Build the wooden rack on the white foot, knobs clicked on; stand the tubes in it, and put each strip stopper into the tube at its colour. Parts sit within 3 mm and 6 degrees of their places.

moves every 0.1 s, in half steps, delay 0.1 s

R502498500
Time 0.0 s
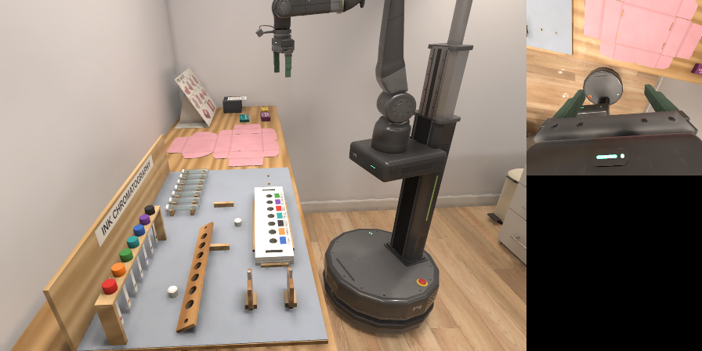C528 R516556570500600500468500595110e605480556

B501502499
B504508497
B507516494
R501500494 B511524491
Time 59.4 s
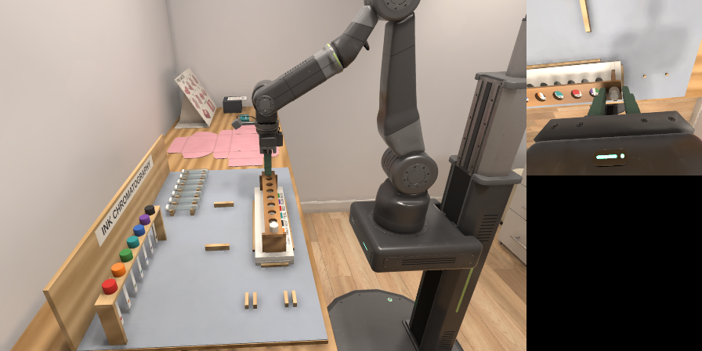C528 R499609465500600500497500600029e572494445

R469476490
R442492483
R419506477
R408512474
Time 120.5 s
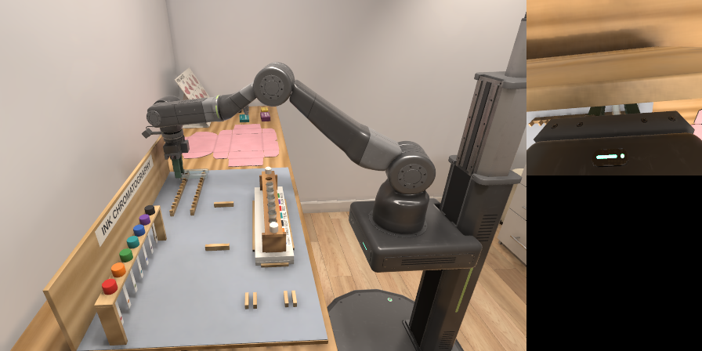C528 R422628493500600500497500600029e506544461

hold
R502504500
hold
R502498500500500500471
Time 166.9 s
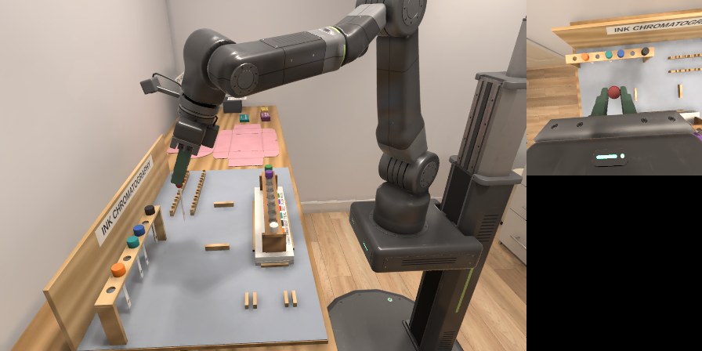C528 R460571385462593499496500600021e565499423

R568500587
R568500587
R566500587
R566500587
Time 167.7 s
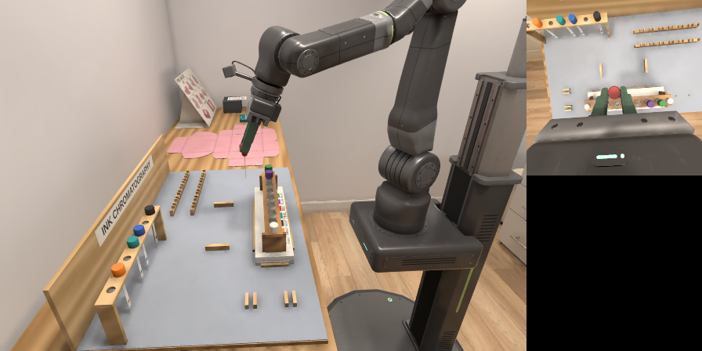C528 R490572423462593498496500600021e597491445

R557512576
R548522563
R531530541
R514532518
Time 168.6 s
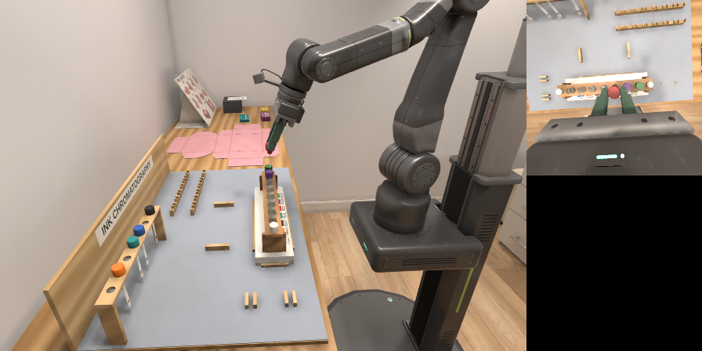C528 R501580437463593499497500600021e608492448

hold
R498500498
hold
hold
R500500500
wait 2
R500510500
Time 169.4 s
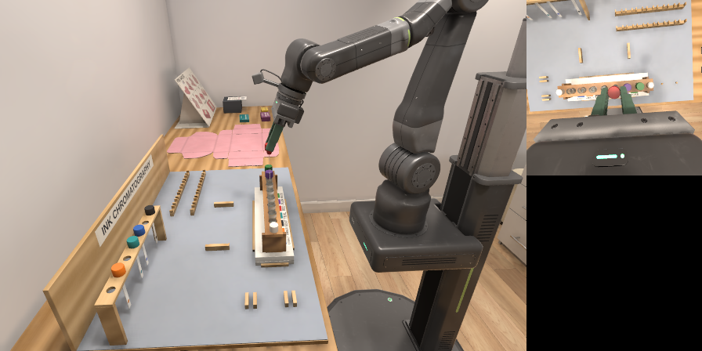C528 R500580437463593499497500600021e608492448

R500520500
R500528500
R500536500500500502500
R500554500
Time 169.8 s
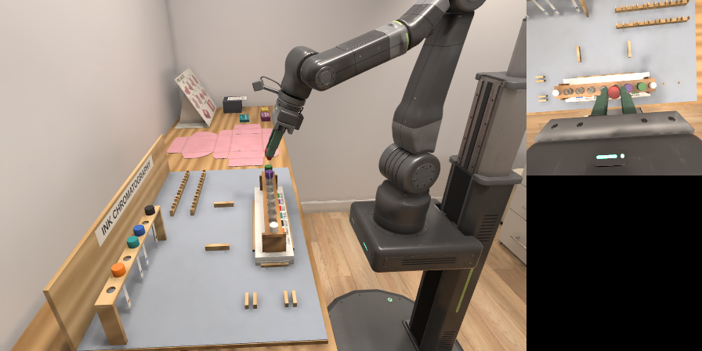C528 R500586437462593499497500600021e605492447

R500568500
R500564500
R502554500
R502542500
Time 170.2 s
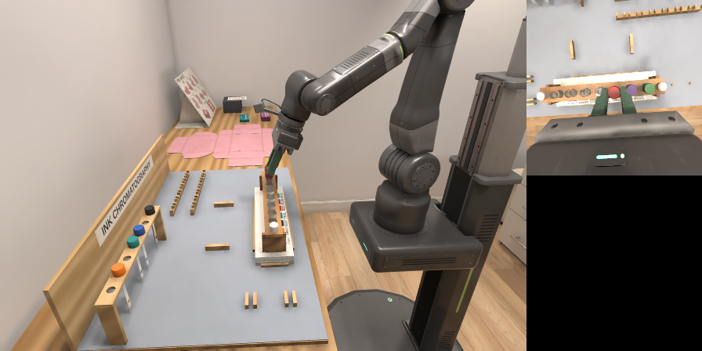C528 R500600437462592499497500600021e597491445

R500532500
R500522500
R502518502
R502518502
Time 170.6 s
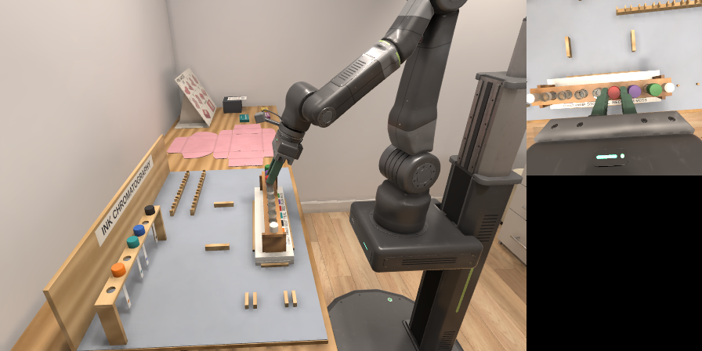C528 R500604437461592499496500600021e594491444

hold
hold
R500510500
R500504500502500496510
R500502500502500496504
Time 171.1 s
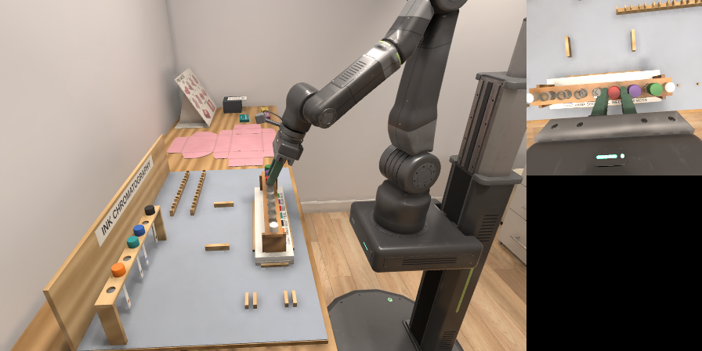C528 R500604437461592499496499600021e594491444

R502502502500500498500
hold
R500500500
hold
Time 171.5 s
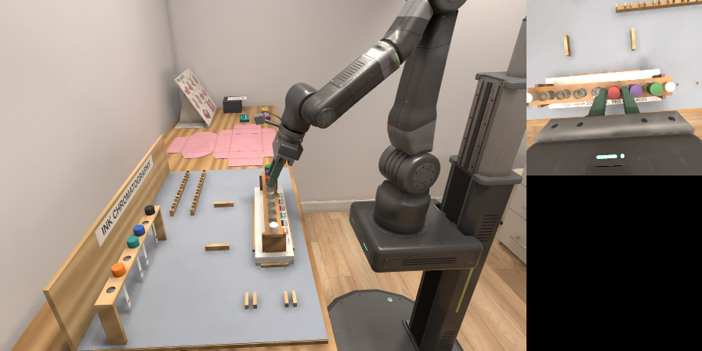C528 R500604437462593499496499600025e593491443

R500496500
R500476500
R498458496500500500504
R482452482
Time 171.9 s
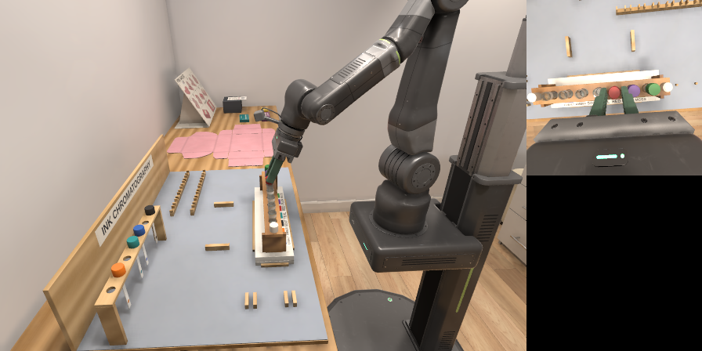C528 R500600436462593499496499600025e596491444

R464456466
R442472448
R426488432
R419496425
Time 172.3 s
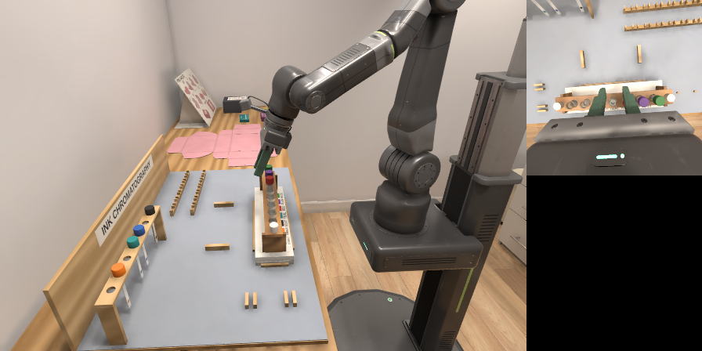C528 R488593426462593499496499600029e588492441

R421498425
R421500427
R421500427
R421500427
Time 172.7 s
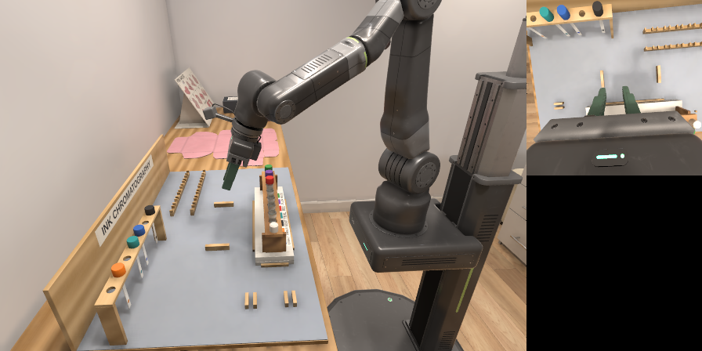C528 R470593409463593500497499600029e570496431

R421500429
R421498427
R421498427
R423500426
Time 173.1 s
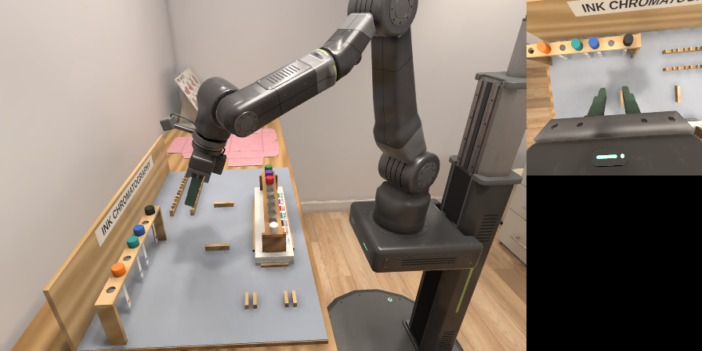C528 R452593392463593500497499600029e554503420

R423502430
R428508436
R435518445
R452526465
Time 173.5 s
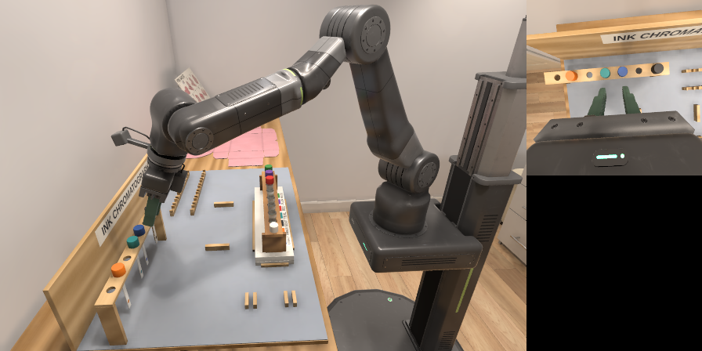C528 R435595377463593500497499600029e540515410

R470528487
R490516499
hold
R502498502
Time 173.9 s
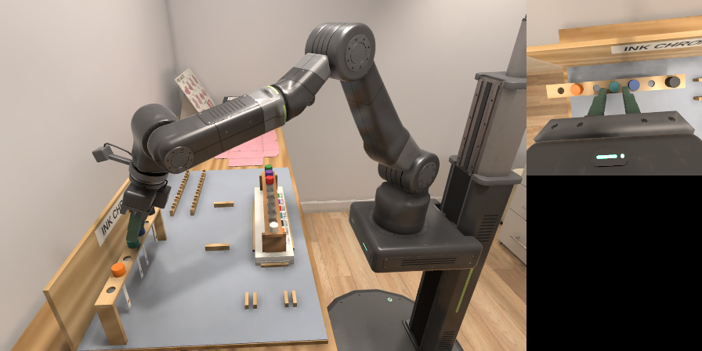C528 R431600375463593499496499600029e536519407

R500498502498500500500
hold
hold
hold
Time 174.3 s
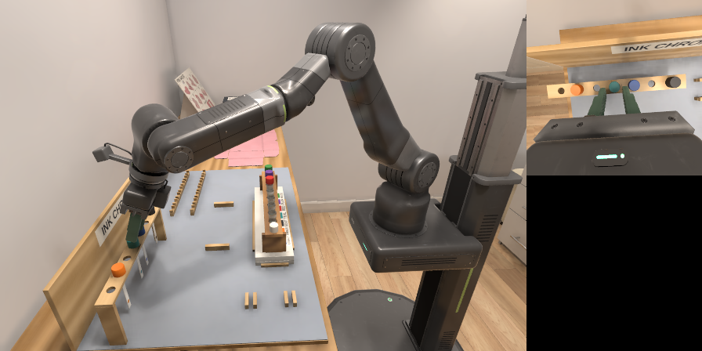C528 R431600375463593499496500600029e536519408

hold
R504496504
hold
hold
R502498502
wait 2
R496512502
R492526501
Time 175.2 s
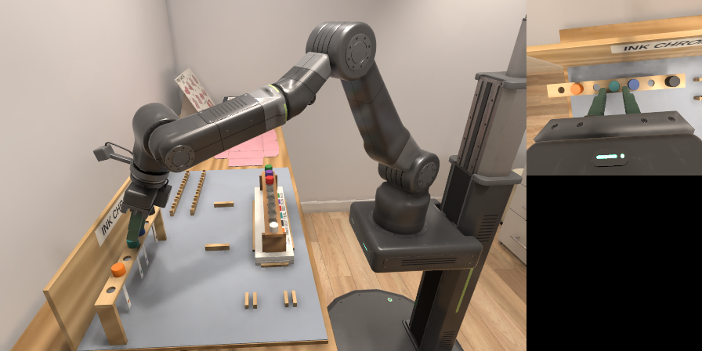C528 R431600376462593499496500600029e535519407

R490528501
R492520503
R496512502
hold
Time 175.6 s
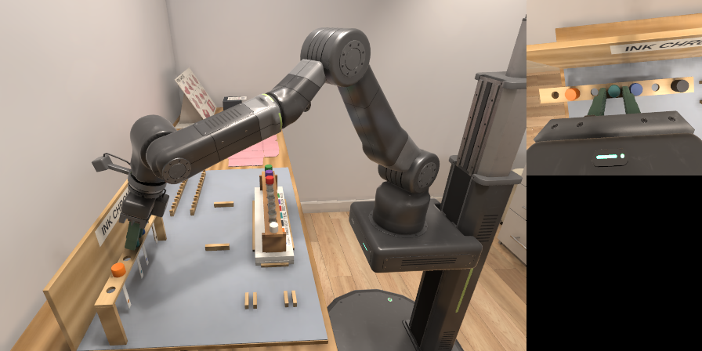C528 R429606376463593499496500600029e533521406

hold
R504496502500500500471
hold
hold
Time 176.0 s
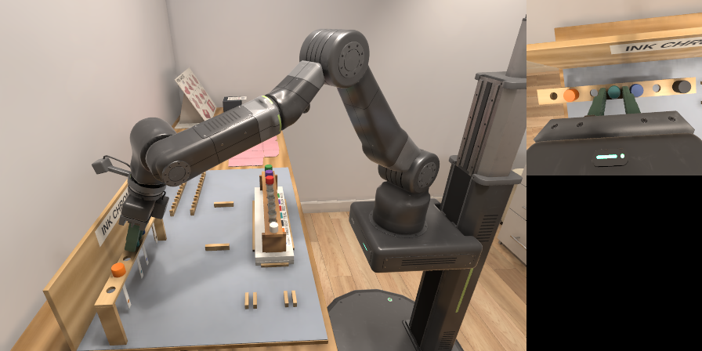C528 R429606375463593499496500600022e533521406

hold
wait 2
R500476502
R500450502
R502424502
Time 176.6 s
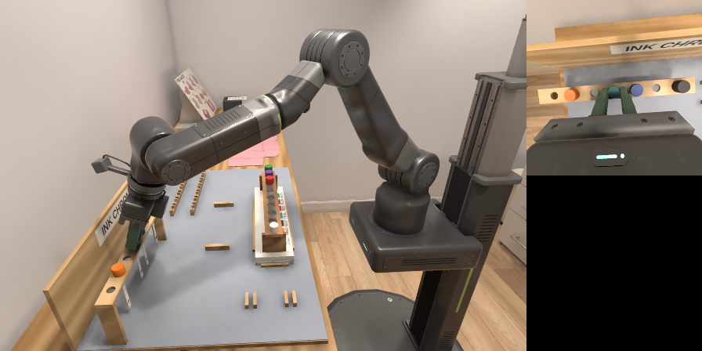C528 R429602375463593499497500600021e534520407

R502408502
R504408504
R511418509
R529438523
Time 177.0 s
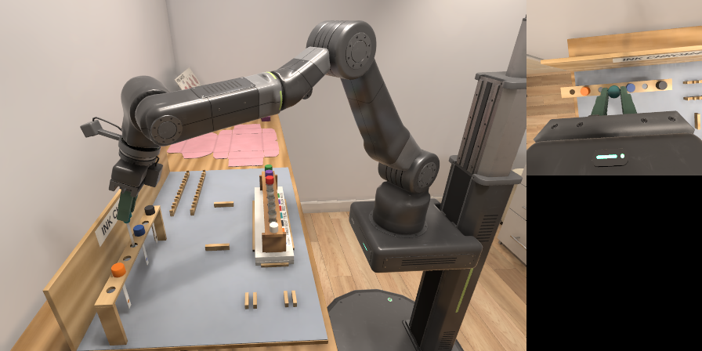C528 R429584376463593499496500600021e538516409

R551454538
R570470552
R582484561
R586492565
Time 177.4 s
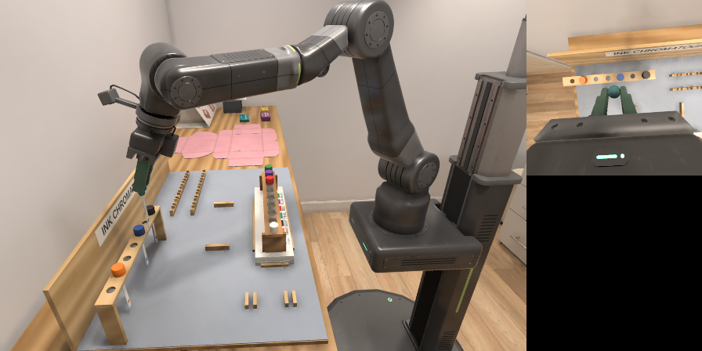C528 R441575385462593499496500600021e552505418

R586496565
R586496565
R586496565
R588494564
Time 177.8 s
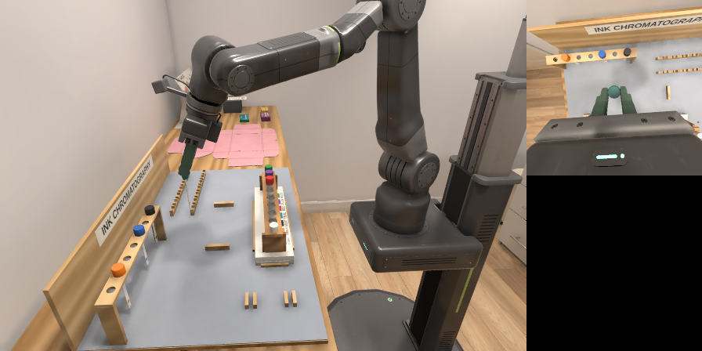C528 R460574399462593499496500600021e569496429

R588494562
R586494563
R586496565
R586496565
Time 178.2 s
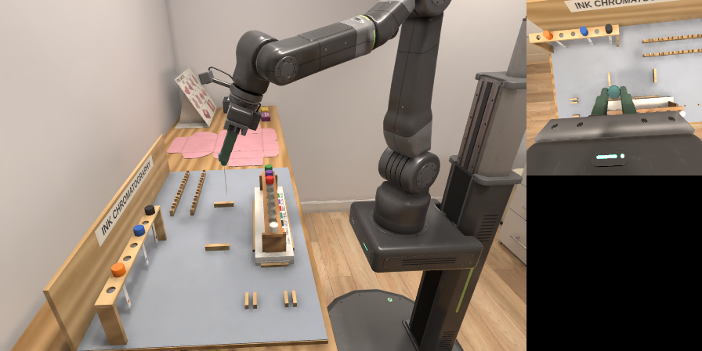C528 R479573412462593499496500600021e589492440

R584498561
R575508554
R562518547
R540528530
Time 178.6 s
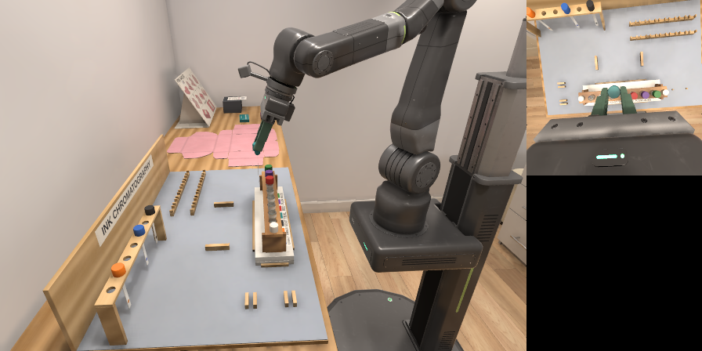C528 R497574425462593498496500600021e605492448

R520532514
R504520504
hold
R500500500
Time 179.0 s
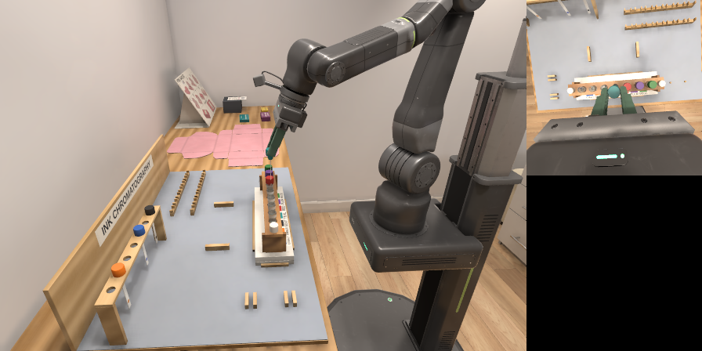C528 R501579428463593499496500600021e607492449

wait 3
R498500500
R496502498
hold
hold
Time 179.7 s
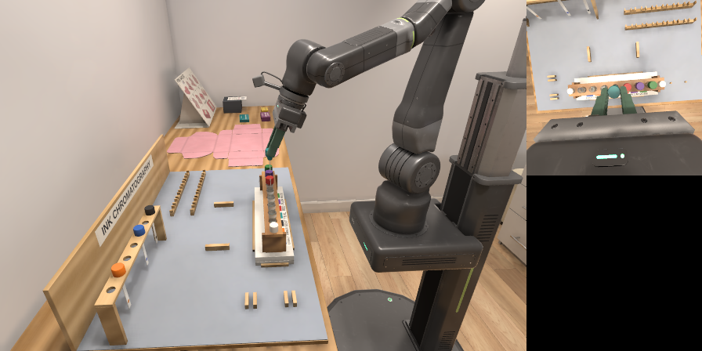C528 R501580428463593499497500600021e606492449

hold
R502508500500500502500
R502518500
R502528502
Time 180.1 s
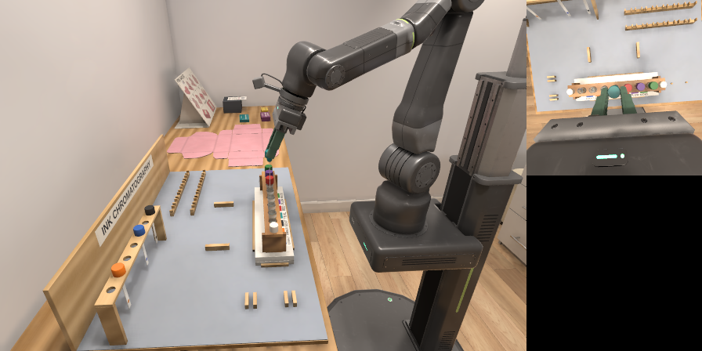C528 R501582428462592499497500600021e606492449

R500538500
R500556500
R500568500
R500564500
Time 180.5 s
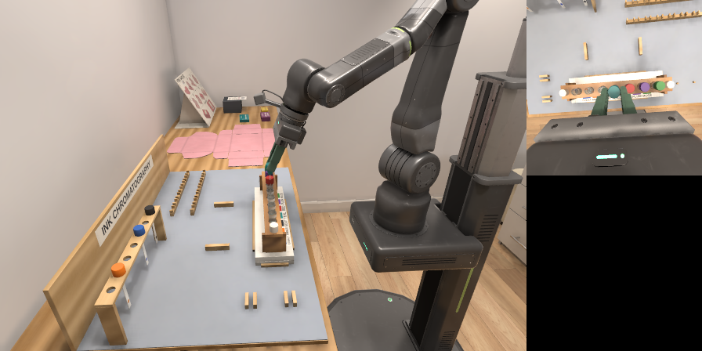C528 R501594428462592499496500600021e600491446

R500552500
R502540502
R502530502
R500522500
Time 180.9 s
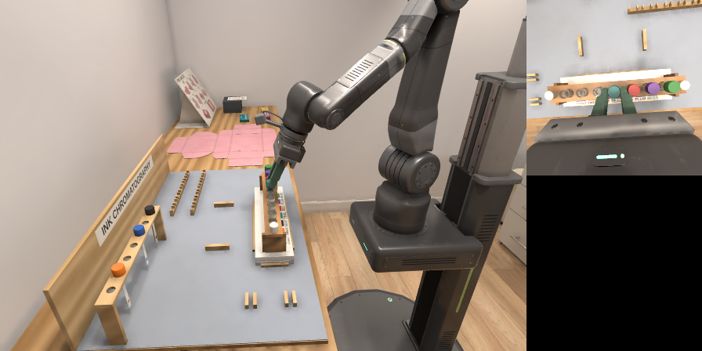C528 R501603428462592499497500600021e593491443

R500518500
R502518502
hold
hold
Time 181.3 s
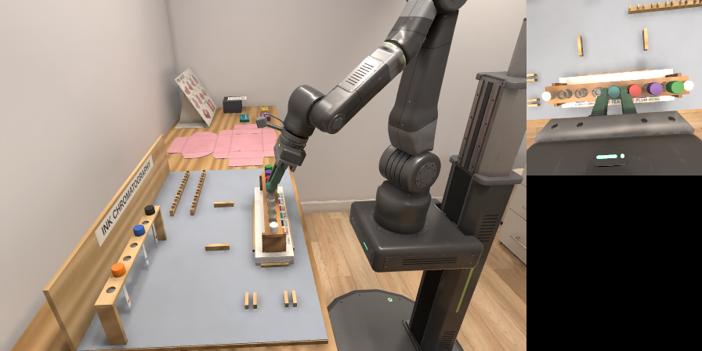C528 R501604428460592499496500600021e593491443

R500508502
R500504502502500498510
R500502500502500498504
hold
hold
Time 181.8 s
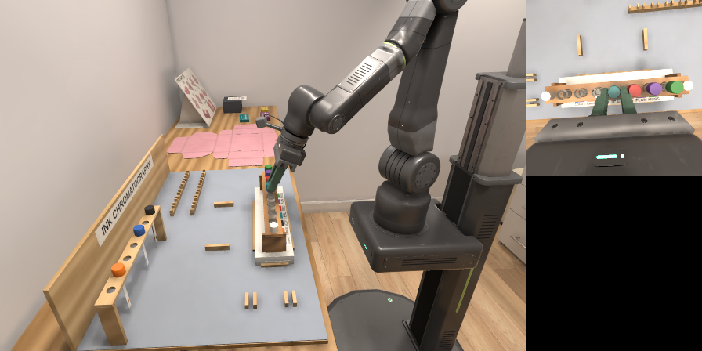C528 R501604428461592499496499600031e593492443

hold
hold
R500496502
R500478502
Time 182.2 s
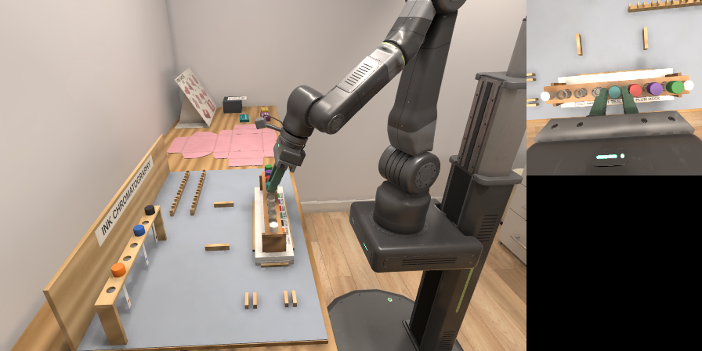C528 R501604428462592499496499600025e593491443

R498460500500500500504
R481454494
R460458486
R433472478
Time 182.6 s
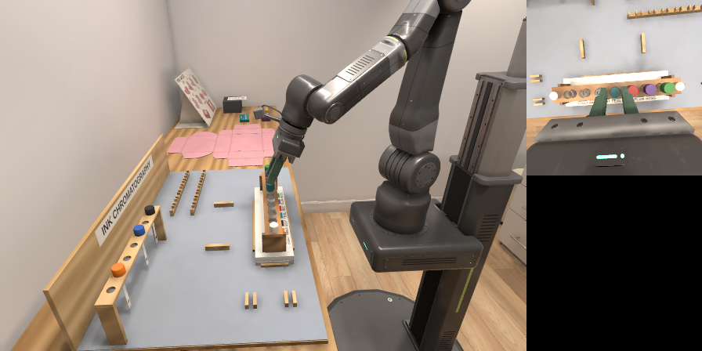C528 R498596427462592499496499600025e595491444

R414484472
R404494467
R402498467
R402500469
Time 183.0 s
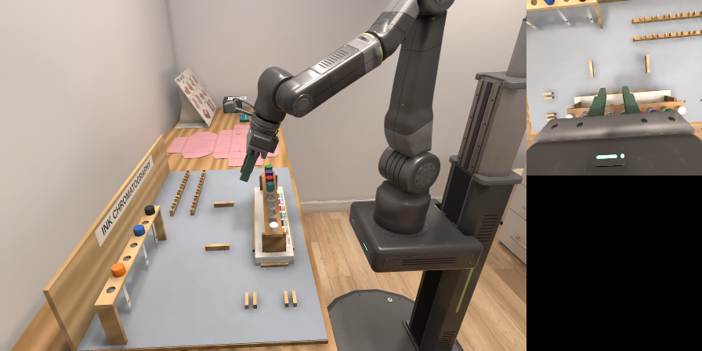C528 R479593420462593500496499600029e577494436

R404500469
R404500469498500500500
R404500469
R404500469
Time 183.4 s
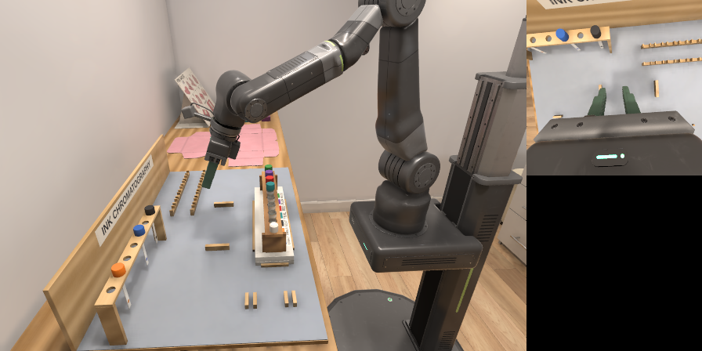C528 R457593413463593499496500600029e558500429

R408502468
R414510474
R425520478
R448526486
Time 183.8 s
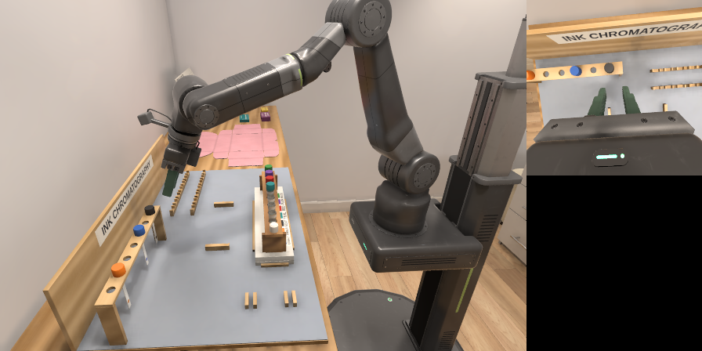C528 R436595407463593499496500600029e541509423

R473526493
R490516499
hold
hold
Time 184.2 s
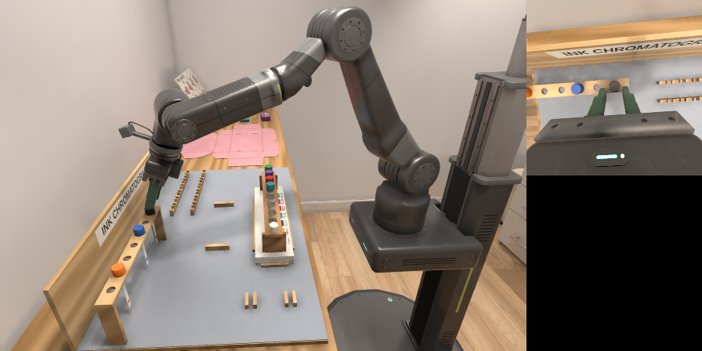C528 R430600405462593499496500600029e537512422

hold
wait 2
R504496504
hold
hold
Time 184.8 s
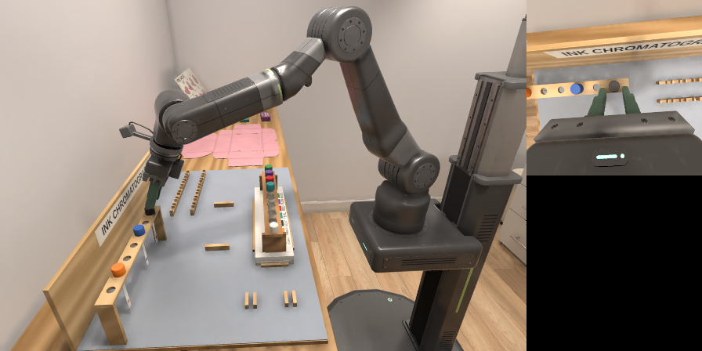C528 R430599406462593499496500600029e538512422

hold
R496512500
R490524501
R490528503
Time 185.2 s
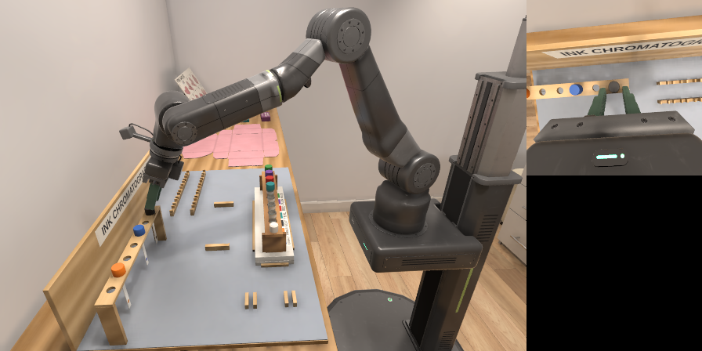C528 R429602406462593499496500600029e536513421

R494522503
R498512500
hold
hold
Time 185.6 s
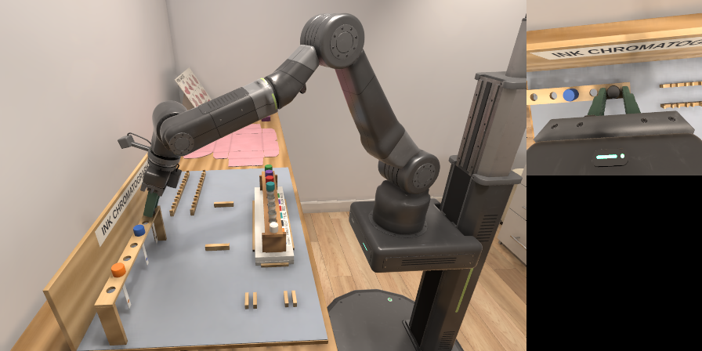C528 R428606406462593499496500600029e534515421

R502498502500502500471
hold
R502498502500500500500
hold
hold
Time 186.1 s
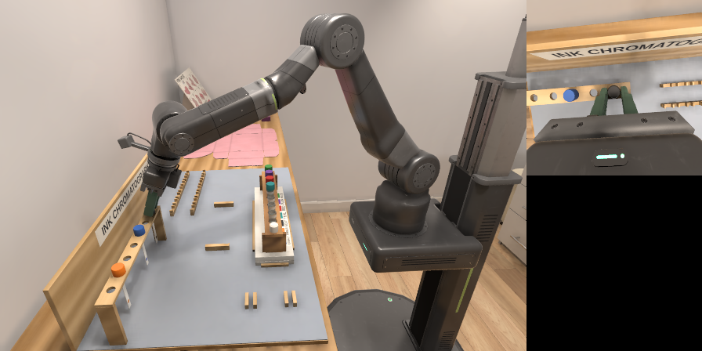C528 R428606406462593499497500600021e534515421

hold
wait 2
R502476502
R500452502
R502426502
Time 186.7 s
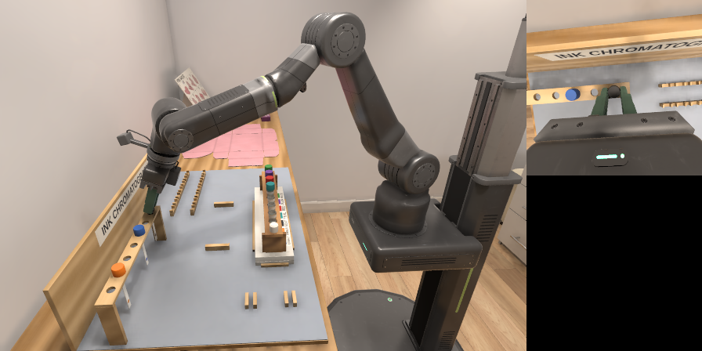C528 R428601406462593499497500600021e535514421

R502410502
R504408502
R508420503
R529436507
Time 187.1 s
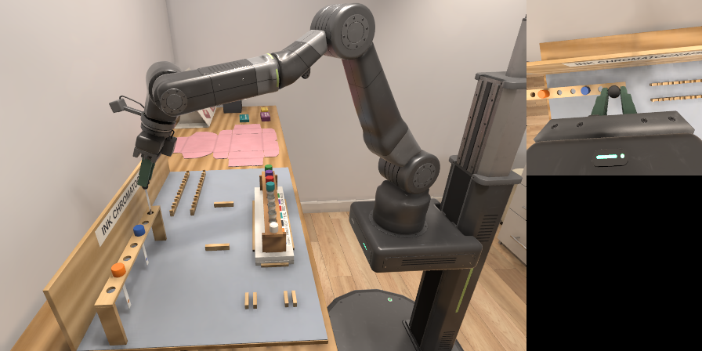C528 R429582406462593499497500600021e540510423

R555452510
R580470515
R597484519
R603492520
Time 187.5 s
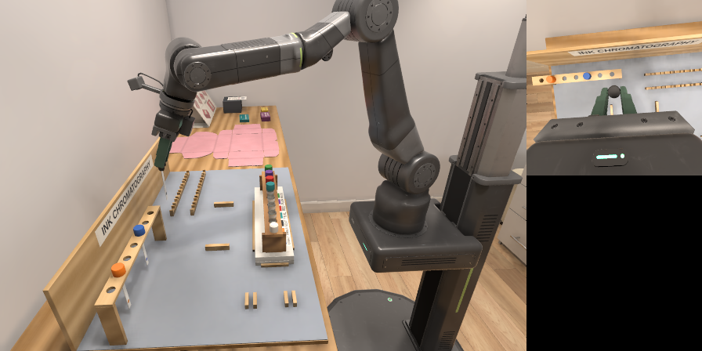C528 R445575409462592499497500600021e556501428

R603494518
R603496520
R603496520
R603494520
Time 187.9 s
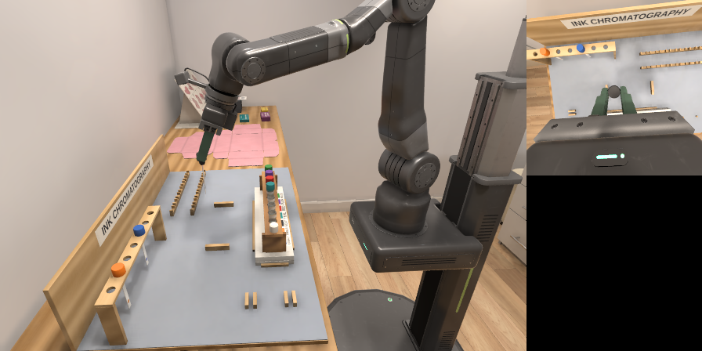C528 R467574413462592499497500600021e576494435

R603494520
R603496518
R599500519
R588508516
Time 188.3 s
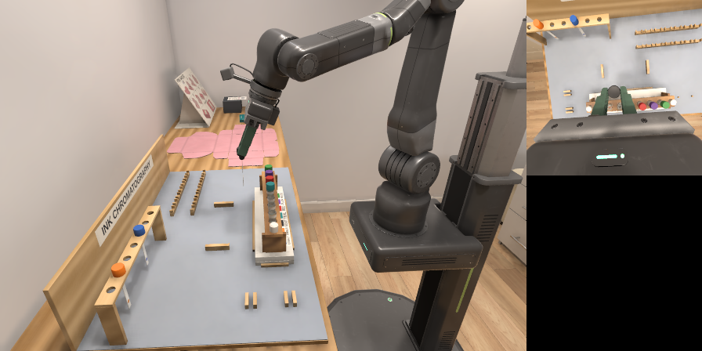C528 R490573417462592499497500600021e596491444

R574518514
R547526509
R521530506
R504520502
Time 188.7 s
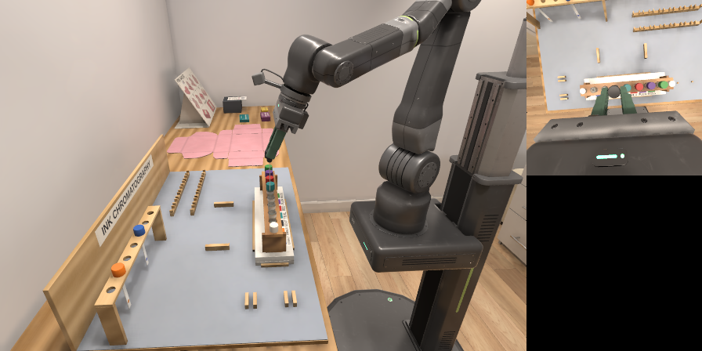C528 R501578419462592499497500600021e604492449

hold
R500500500
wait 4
R498500498
hold
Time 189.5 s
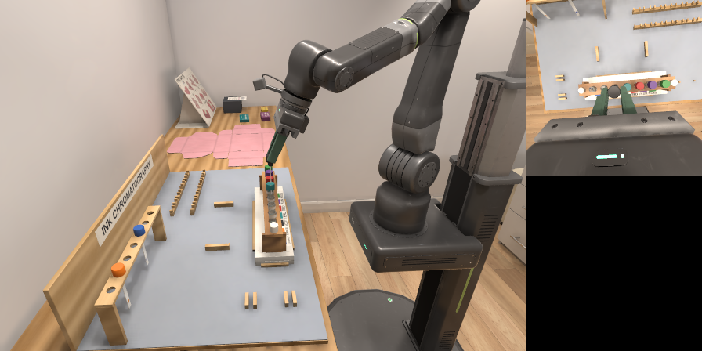C528 R501579419462593499497500600021e604492449

hold
hold
R500510502
R502520502
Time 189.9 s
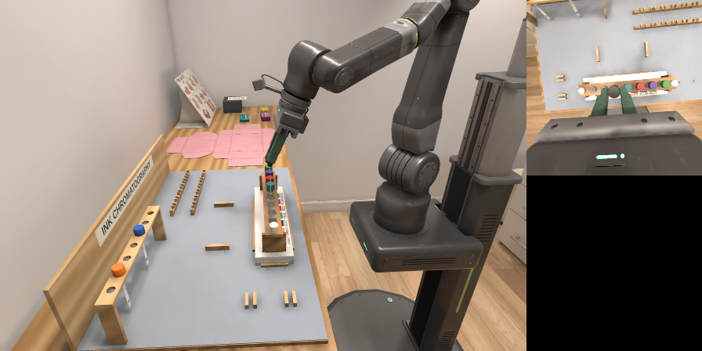C528 R501580419462593499497500600021e603492448

R500530500502500502500
R500538500
R500554500
R502566502
